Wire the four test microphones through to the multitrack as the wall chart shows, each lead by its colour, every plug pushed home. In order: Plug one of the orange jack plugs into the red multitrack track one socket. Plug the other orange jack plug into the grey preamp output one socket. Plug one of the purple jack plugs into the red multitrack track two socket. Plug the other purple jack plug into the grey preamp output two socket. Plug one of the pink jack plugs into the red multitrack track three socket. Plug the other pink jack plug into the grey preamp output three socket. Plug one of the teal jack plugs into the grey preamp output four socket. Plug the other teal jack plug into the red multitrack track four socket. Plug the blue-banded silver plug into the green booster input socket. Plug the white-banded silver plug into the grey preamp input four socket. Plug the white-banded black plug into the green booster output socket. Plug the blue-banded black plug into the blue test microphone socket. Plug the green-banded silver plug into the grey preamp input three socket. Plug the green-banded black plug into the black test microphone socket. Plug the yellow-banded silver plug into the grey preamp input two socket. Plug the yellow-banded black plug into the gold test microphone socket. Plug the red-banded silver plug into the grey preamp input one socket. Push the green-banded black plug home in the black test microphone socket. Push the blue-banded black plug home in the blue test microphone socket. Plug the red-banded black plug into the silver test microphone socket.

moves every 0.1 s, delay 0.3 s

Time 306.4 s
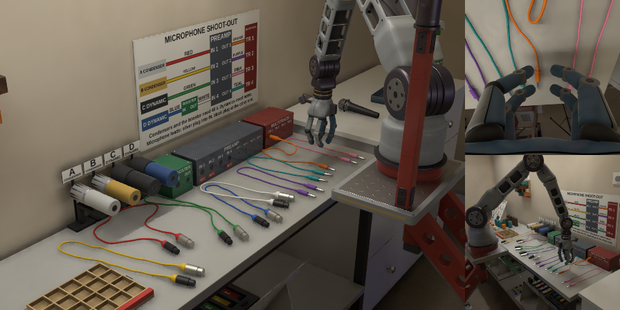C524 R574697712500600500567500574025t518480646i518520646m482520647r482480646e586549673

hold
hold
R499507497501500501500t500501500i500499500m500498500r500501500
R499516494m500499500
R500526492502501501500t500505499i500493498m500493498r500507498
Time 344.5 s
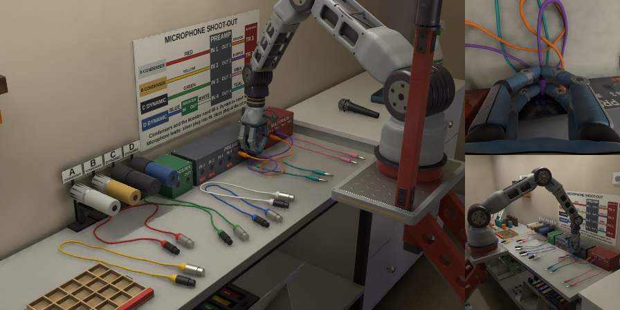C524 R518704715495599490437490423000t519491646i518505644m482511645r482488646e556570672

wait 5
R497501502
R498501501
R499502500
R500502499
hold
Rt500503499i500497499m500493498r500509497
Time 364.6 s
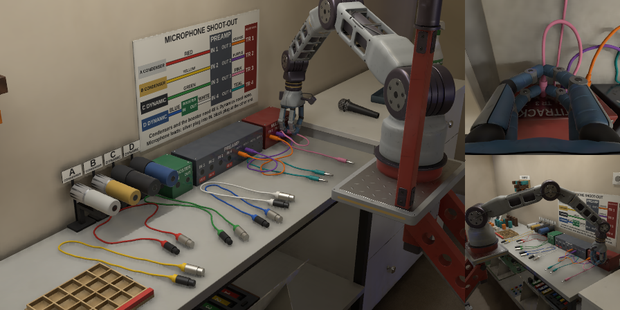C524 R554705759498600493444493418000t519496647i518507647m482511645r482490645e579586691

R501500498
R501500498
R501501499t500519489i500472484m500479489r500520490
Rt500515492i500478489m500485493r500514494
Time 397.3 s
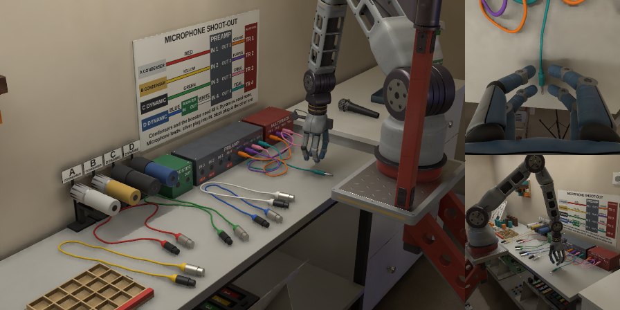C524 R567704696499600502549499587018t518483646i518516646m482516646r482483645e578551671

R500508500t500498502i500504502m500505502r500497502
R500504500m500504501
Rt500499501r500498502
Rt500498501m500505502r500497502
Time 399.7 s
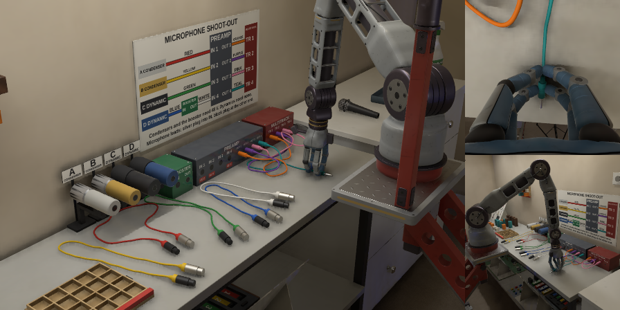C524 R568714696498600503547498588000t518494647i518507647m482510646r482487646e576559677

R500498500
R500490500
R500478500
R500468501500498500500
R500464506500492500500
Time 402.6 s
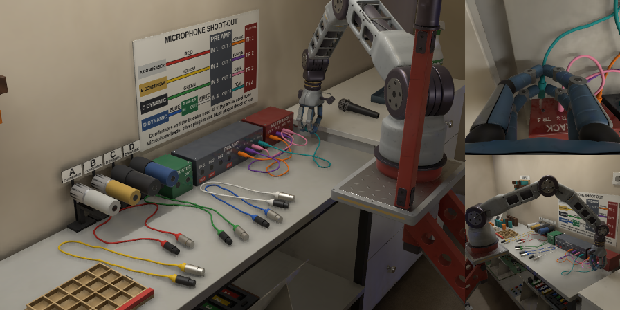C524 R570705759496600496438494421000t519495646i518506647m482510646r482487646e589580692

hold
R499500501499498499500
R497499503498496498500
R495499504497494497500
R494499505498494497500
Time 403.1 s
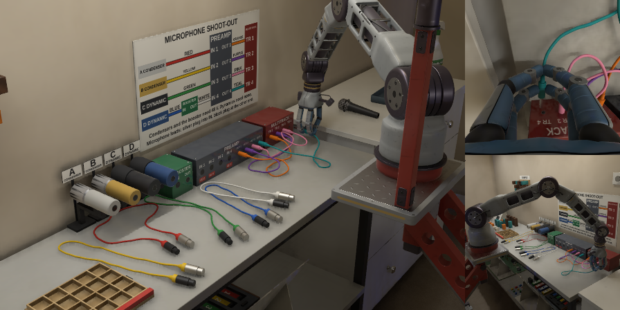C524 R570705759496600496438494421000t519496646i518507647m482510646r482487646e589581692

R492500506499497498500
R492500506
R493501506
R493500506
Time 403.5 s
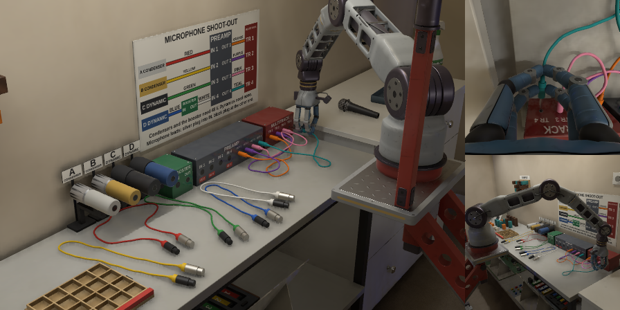C524 R567705761501600492444494417000t519496646i518507647m482510646r482487646e586585693

R494500505
R495500504
hold
hold
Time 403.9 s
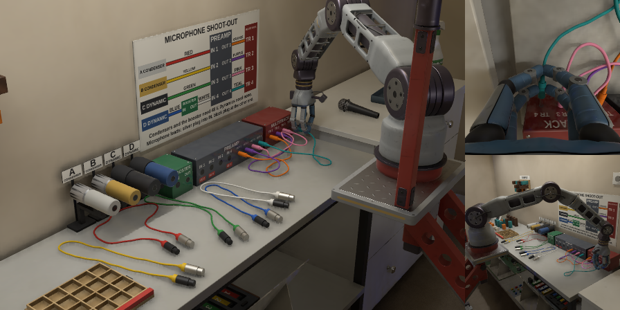C524 R564705763501600492444494417000t519496646i518507647m482510646r482487646e585588693

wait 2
R497499502
R495499504
R492499506
R491500507
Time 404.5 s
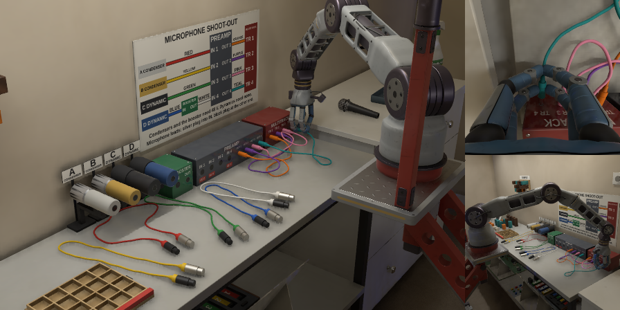C524 R564705763501600492444494417000t519496646i518506647m482511646r482487645e584589693

R490500508
R488499510
R488499509
R492499507
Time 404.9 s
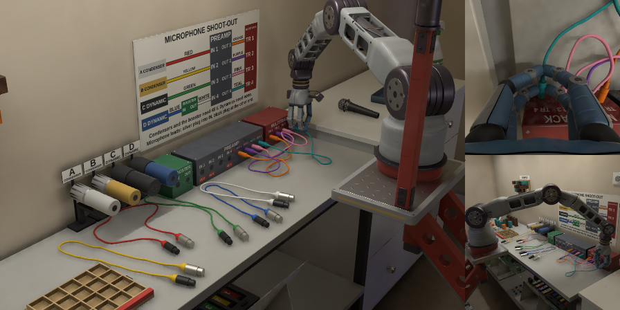C524 R562705765501600492444494417000t519496646i518506647m482511646r482487645e583592694

R493499506
hold
hold
R496499503
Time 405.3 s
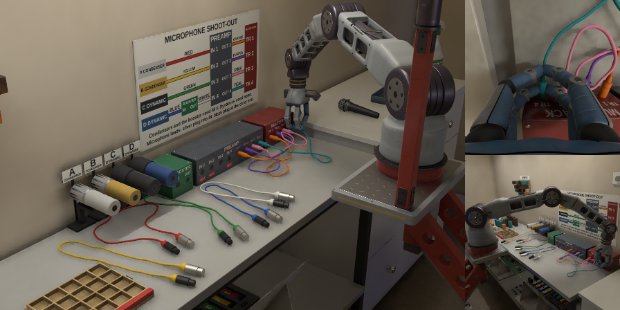C524 R560705766502600491444494417000t519496646i518506647m482511646r482487645e582595694

R498499501
R500500500
R502500498
hold
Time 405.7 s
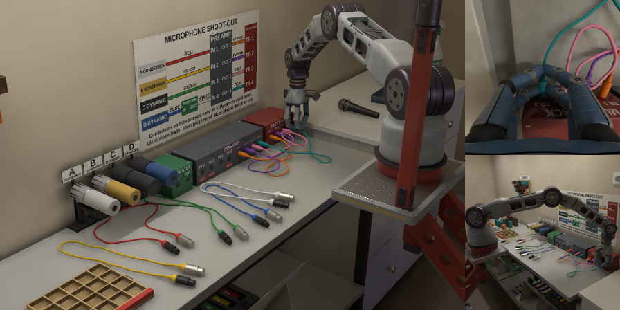C524 R560705766502600492444494417000t519496646i518506647m482511646r482487645e582595694

hold
hold
Rt499515492i500476486m500478489r500521490
Rt500503496i500490493m500490495r500511496
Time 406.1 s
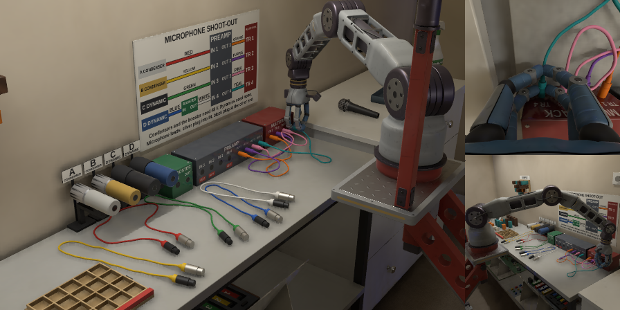C524 R560705766501600493444494417000t519496646i518506647m482511646r482487645e582593694

Rt500490499i500507498m500504499r500498500
Rt500485501i500514500m500509501r500493501
Rt499484502i500515501m500510501r500493501
Rt499492501i500510501
Rt500498500i500503500m500503500r500498500
Rt500501500
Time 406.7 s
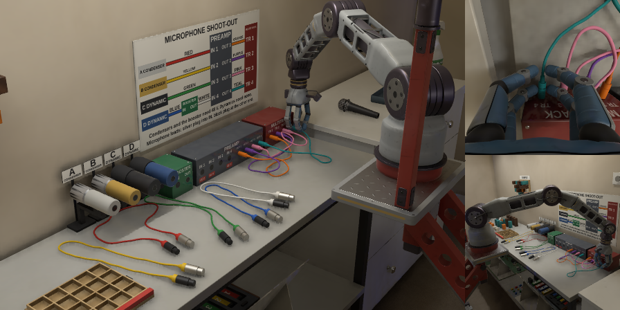C524 R560705766501600492444494417015t519484646i518515646m482516646r482483646e583593694

R501497500m500499500
R501493499
R502486499
R502481498
R502483498
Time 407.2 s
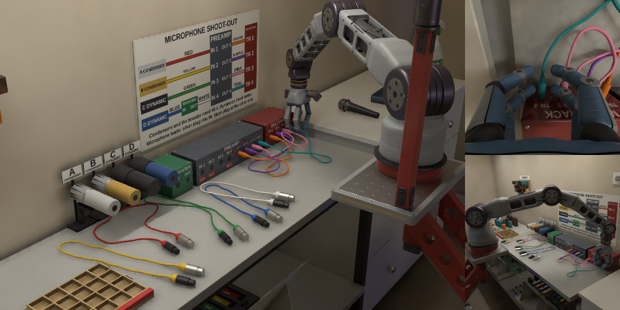C524 R561705766501600492444494417025t518480647i518521647m482521646r482480646e583592694

R501491499
hold
hold
R499492493500505500500t500496500i500503500m500504500r500497500
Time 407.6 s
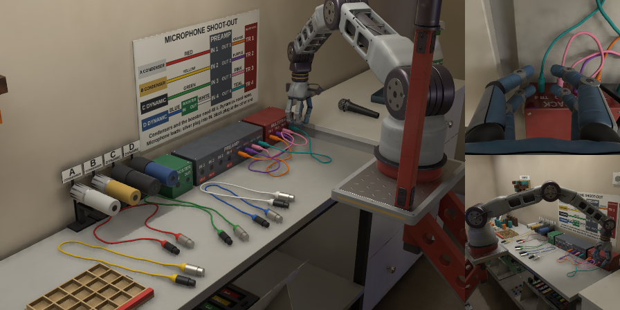C524 R561698765501600493444494417025t518480647i518521647m482520647r482480646e583587692

R498485483500511500500
R494485469500520500500m500503500
R490494458500529500500
R486498447501536500500
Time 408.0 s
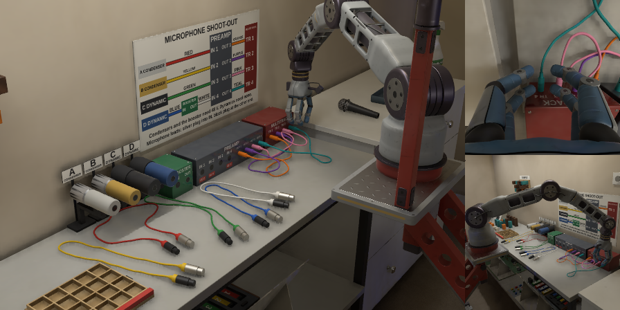C524 R561697764501600492442494419026t518479647i518521646m482520647r482479646e584585692

R485499441501540499500
R484499438500543499500
R484499439500543499500
R484499439500543499500
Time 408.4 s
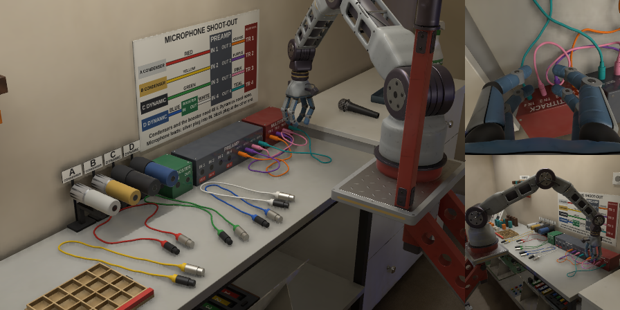C524 R558693748498600494416495446032t518476647i518523647m482523647r482477646e582568684

R484499439500543499500
R484500439500543499500
R484500439500543499500
R484499439500543499500
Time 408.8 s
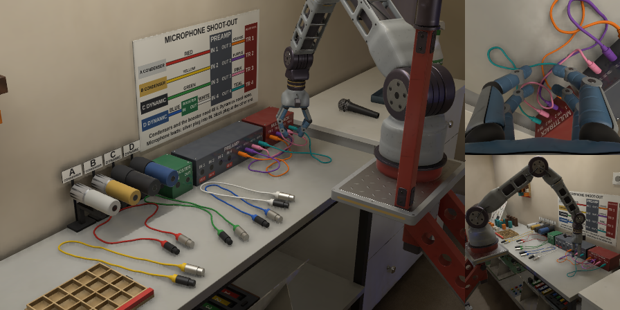C524 R550693719496600497401496513032t518476647i518523647m482523647r482477646e575552670

R484499439500543499500
R484500440500543499500
R485500441499542499500
R484499441499542499500
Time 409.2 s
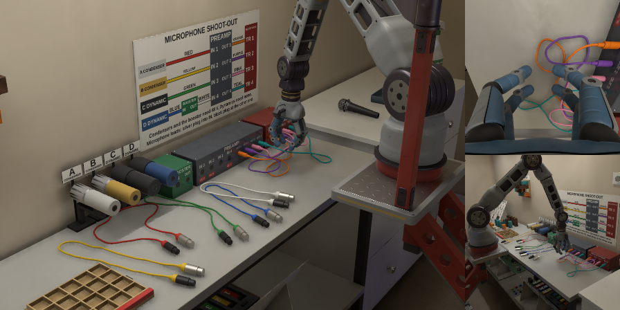C524 R544693696496600500422497562032t518476647i518523647m482523647r482477646e569545661

R484500440499543500500
R484500439499543500500
R484499440498543500500
R484500440498543499500
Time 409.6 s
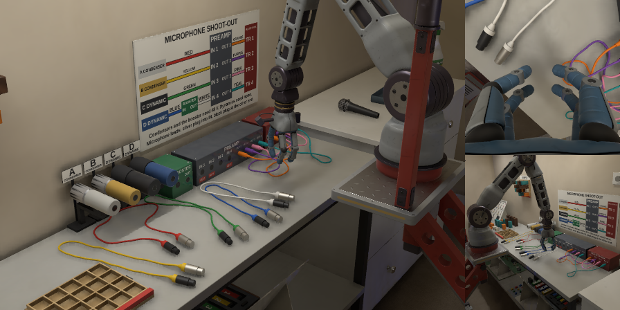C524 R537693668499600502479498598032t518476647i518523647m482523647r482477646e557540645

R485500442499542499500
R487503450499536500500
R490506461499529500500
R493509475499519500500
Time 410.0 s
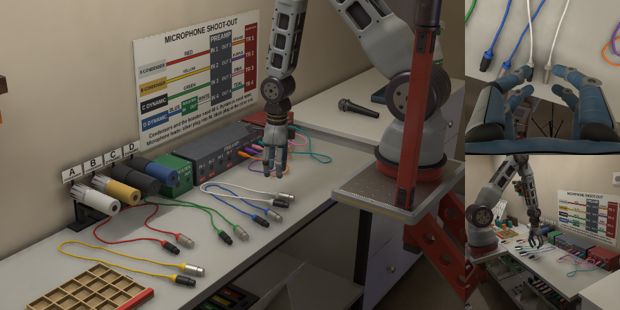C524 R531693646499600501532499595032t518476647i518523647m482523647r482477646e551538633

R496510486500510500500
R499510495
R499507499
hold
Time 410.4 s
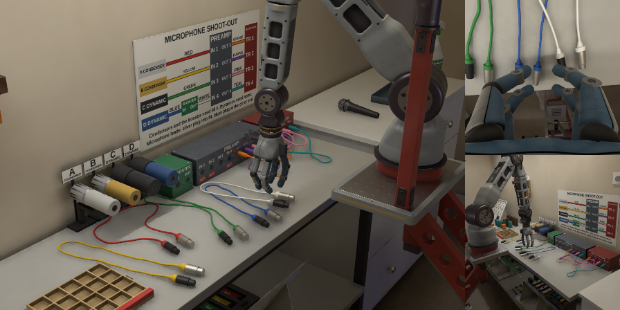C524 R527695629500600500568500573032t518476647i518523647m482523647r482477646e544540622

hold
hold
R500508499500503500500t500501500i500499500m500499500r500501500
R501516498500505500500t500506498i500492498m500492498r500508498
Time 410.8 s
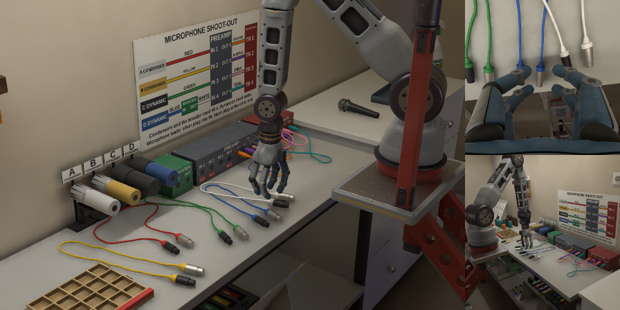C524 R527698627500600500570500571032t518476647i518523647m482523647r482477646e541542622

R501524497500507500500t500502500i500499500m500499500r500501500
R501527496500507500500t500504499i500494499m500494499r500505499
R500527497500505500500t500499501i500502501m500502501r500498501
R500523499r500498501
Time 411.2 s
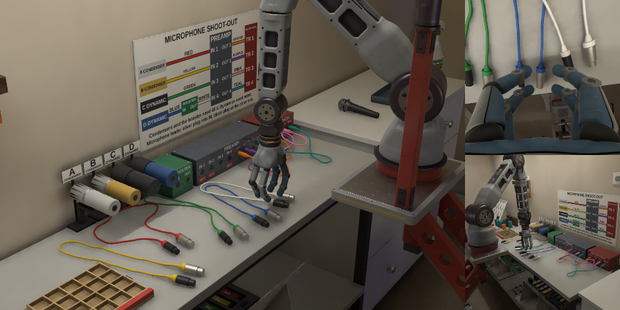C524 R527701627500600500573500569028t518478646i518522646m482521646r482479646e538545622

R500515500
R500508500
hold
R500501500
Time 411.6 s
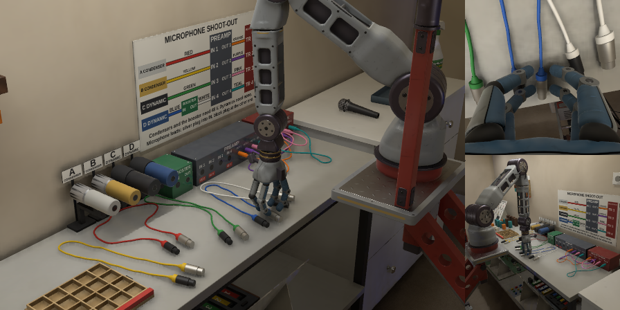C524 R527713626500600500578500563026t518479647i518520646m482520646r482480646e530556625

hold
hold
Rt500504500i500497500m500497500r500504500
Rt500505500i500495500m500495500r500505500
Rt500505500i500495500m500495500r500505500
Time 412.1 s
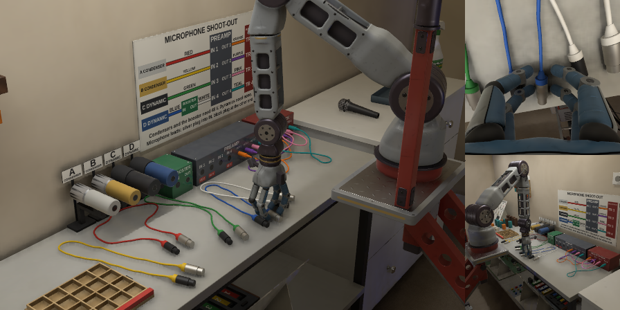C524 R527714626500600500577500563026t518479647i518521647m482521647r482479647e529557625

Rt500505500i500495500m500495500r500505500
Rt500505500i500495500m500499500r500501500
Rt500505500i500495500
Rt500505500i500495500
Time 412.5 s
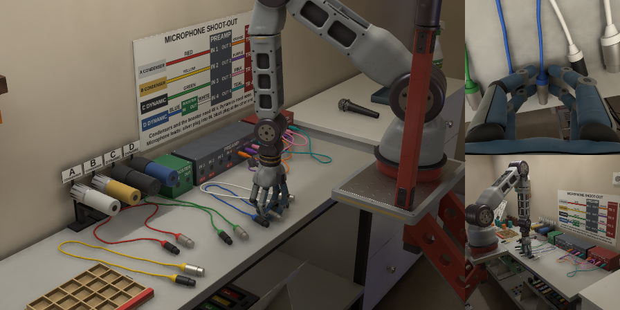C524 R527714626500600500577500563015t518485647i518516647m482517647r482483647e529557625

Rt500505500i500495500
Rt500503500i500495500
Rt500505498i500493497m500491497r500509497
Rt500514493i500480490m500478491r500522491
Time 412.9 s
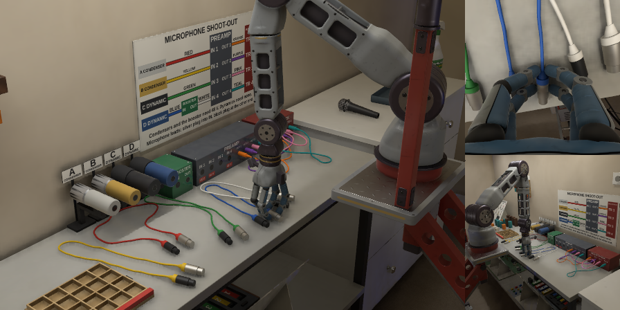C524 R527714626500600500577500563005t518490647i518511647m482518647r482483647e529557625

Rt500522488i500470482m500468484r500532484
Rt500523487i500468480m500466482r500533482
Rm500467482
hold
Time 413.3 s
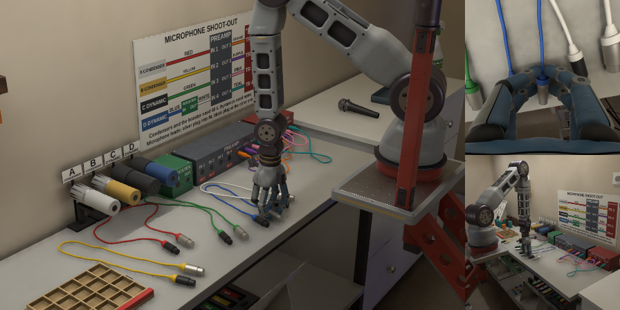C524 R527714626500600500577500563002t518492647i518509646m482515646r482485646e529557625

hold
R500494500
R500486500
R500476500
R499470500500498500500
R496466501500492500500
R491467503500484499500
R484473505500471499500
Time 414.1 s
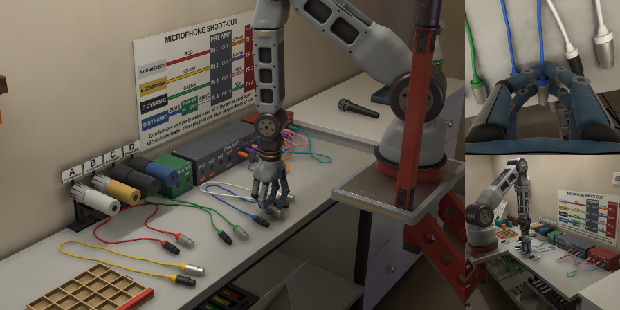C524 R527707626500600500577500563002t518492647i518509646m482515646r482485646e535548623

R478481507500459500500
R474491508501450500500
R472497508503445501500
R471500509503443502500
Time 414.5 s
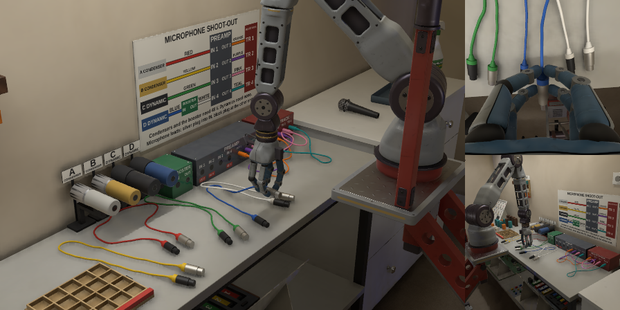C524 R522694627500600500554499584002t518492647i518509646m482515646r482485646e543540619

R472500509503443503500
R473500509504447504500
R476500507504451505500
R477500507504454504500
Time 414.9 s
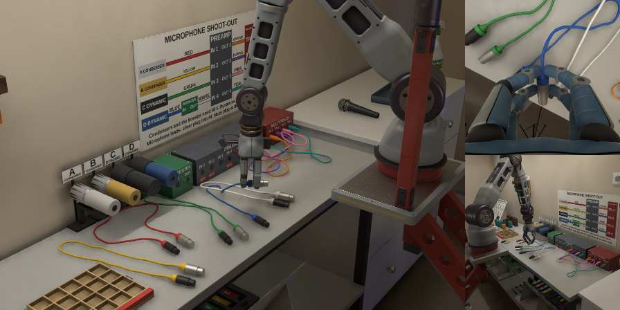C524 R512693630498600503488497599002t518492647i518509646m482515646r482485646e541541619

R477501508505454503500
R477501508506454502500
R478500507505455502500
R479500507505456501500
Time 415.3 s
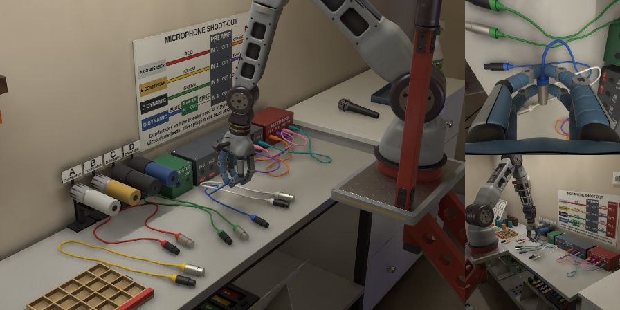C524 R501693634489599504426489566002t518492647i518509646m482515646r482485646e540542620

R480500507503459501500
R483500506501466502500
R486499505498472502500
R487500504497475502500
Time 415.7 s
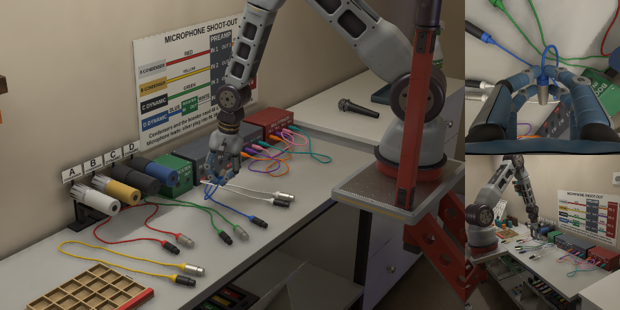C524 R491693637484599503401484499002t518492647i518509646m482515646r482485646e537546622

R487500505497475502500
R485502505497470502500
R482505507496464503500
R482512507497469503500
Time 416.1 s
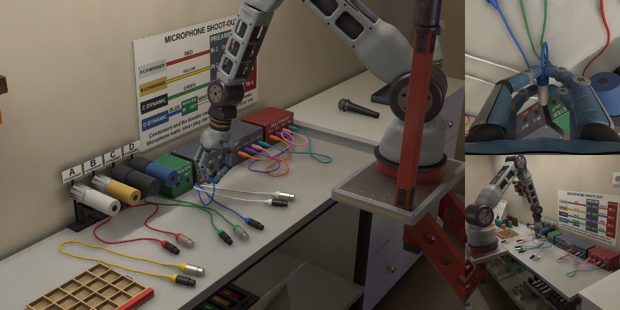C524 R485693639482598495408482465002t518492647i518509646m482515646r482485646e537548625

R486517506498479502500
R491521505499489501500
R494522505
R496519503
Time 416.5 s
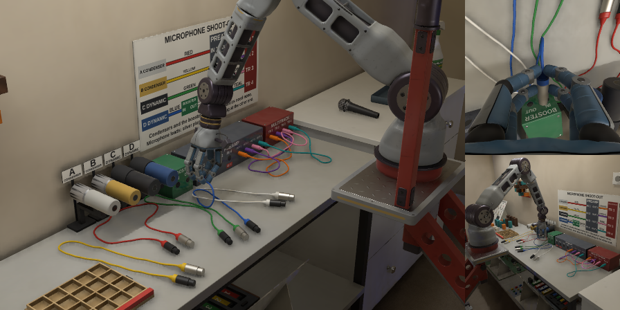C524 R478695641484597483433477430001t519492647i518509646m482515646r482485646e534554631

R497514502
R498508501
R499503500501500500500
R500500500
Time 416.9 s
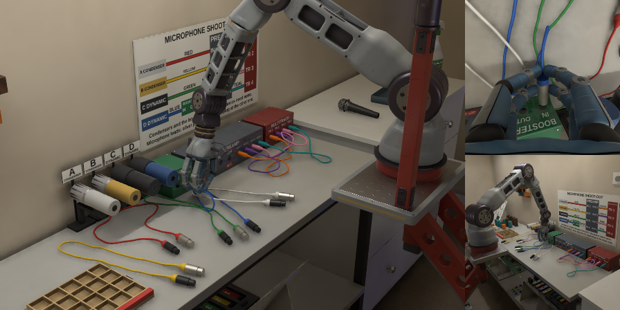C524 R475704643485597480440475424001t519492647i518509646m482515646r482485646e529564634

hold
hold
R498500501
R496499502
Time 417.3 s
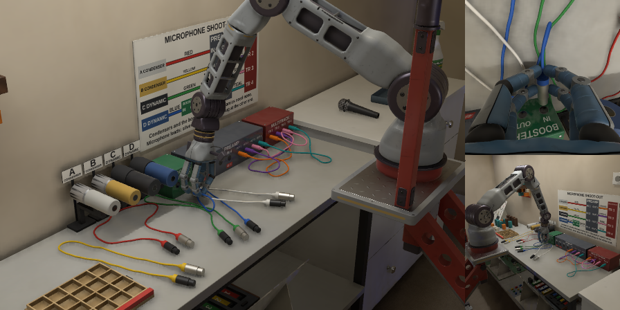C524 R475706643485597481440476424001t519492647i518509646m482515646r482485646e528564634

R494499504499500499500
R492499505
R491500506
R491500506
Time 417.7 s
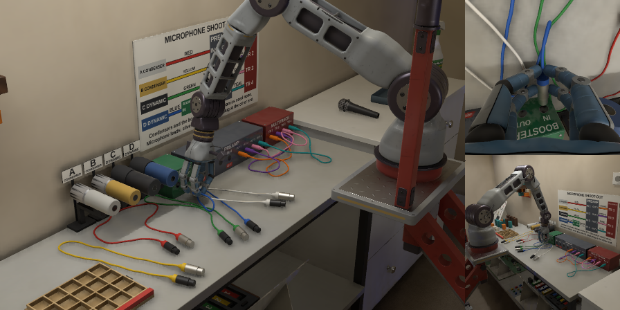C524 R474706643485597481440476424001t519492647i518509646m482515646r482485646e528564634

R493500506
R495500504
R497500503
hold
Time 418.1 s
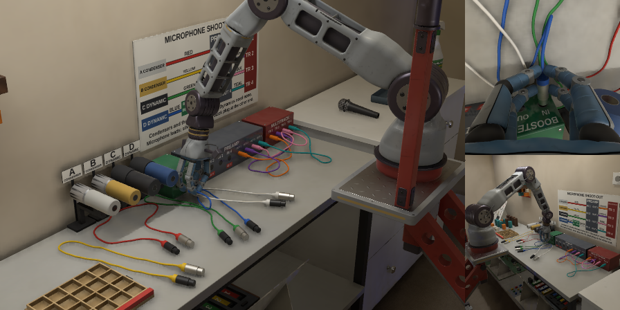C524 R470705646486597480440476424001t519492647i518509646m482515646r482485646e527567635

hold
R497499502
R495499504
R492499506
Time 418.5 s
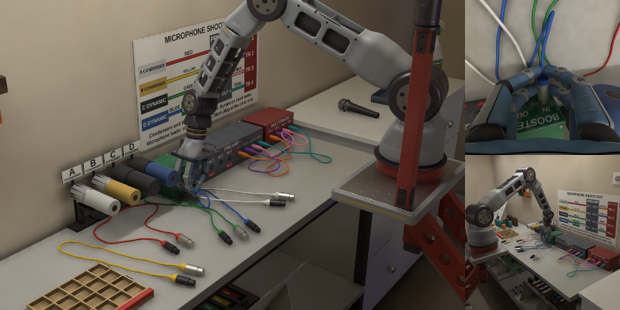C524 R469705647486597480440476424001t519492647i518509646m482515646r482485646e527568635

R491499507
R490499508
R490499508
R492499506
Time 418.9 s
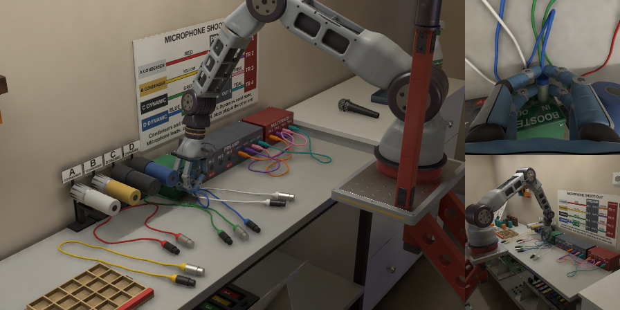C524 R468705647487597480440476424002t519492647i518509646m482515646r482485646e527568636

hold
hold
R495498504
R497498502
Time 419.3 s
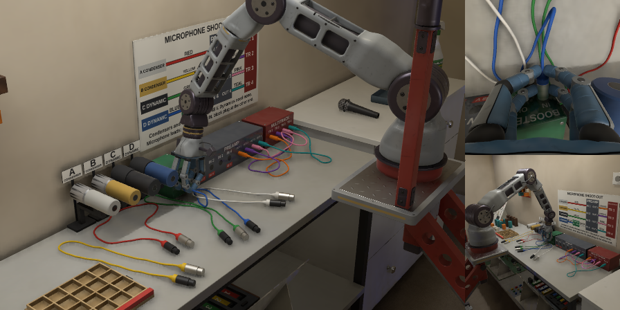C524 R467706648487597480440476424002t519492647i518509646m482515646r482485646e526570636

R499499500
R501499499
R501499499
hold
hold
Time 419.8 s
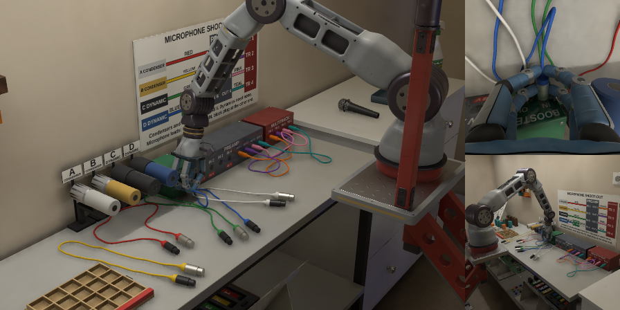C524 R467705648486597480440476424001t519492647i518509646m482515646r482485646e526569636

Rt500519489i500472484m500471485r500529485
Rt500506495i500488493m500485493r500515493
Rt500490499i500507499m500502499r500498499
Rt500485500i500515500m500508500r500492500
Rt500485501i500517501m500509500r500492500
Rt500492501i500511502r500493501
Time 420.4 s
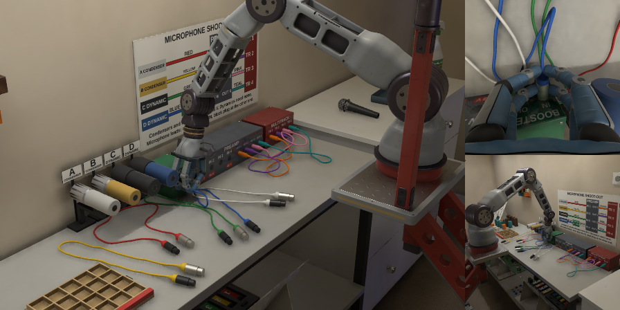C524 R467705648486597480440476424002t519491646i518509646m482515646r482485646e527569636

Rt500498500i500503500m500503500r500497500
Rt500501500
R500497500i500499500m500501501r500501500
R501493499
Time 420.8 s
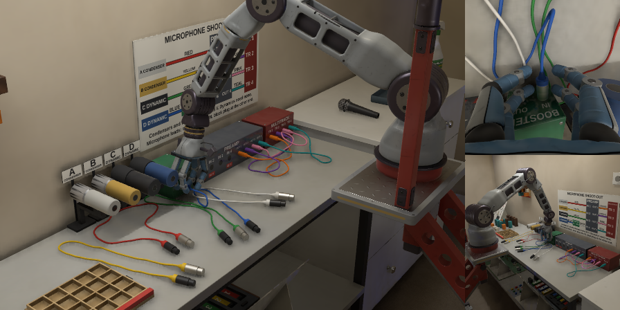C524 R468705648486597480440476424033t519476646i518524647m482523646r482476647e527568636

R501487498
R502481498
R505478498500503500500
R510478499501508499500
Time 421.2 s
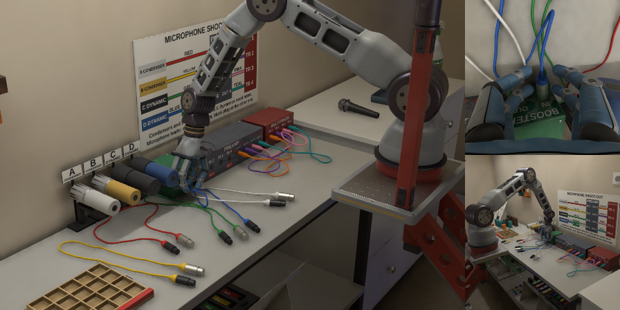C524 R468704648486597480440476424031t519477646i518524646m482524647r482476647e527567636

R517483499501518499500
R525490500502529498500
R530496501502537497500
R531499501503539496500
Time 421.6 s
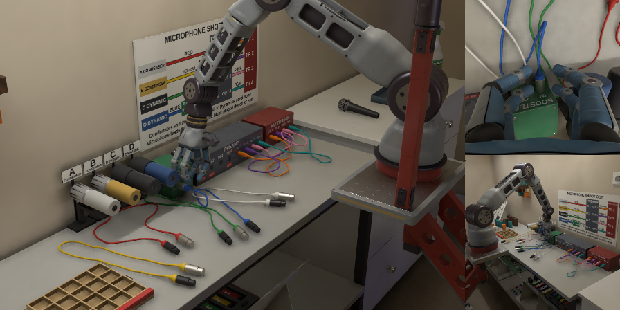C524 R470696647485597482436476427031t519477646i518524647m482524647r482477647e531560634

R531499502504539496500
R530499501503538496500
R530500501501538497500
R531500502499540497500
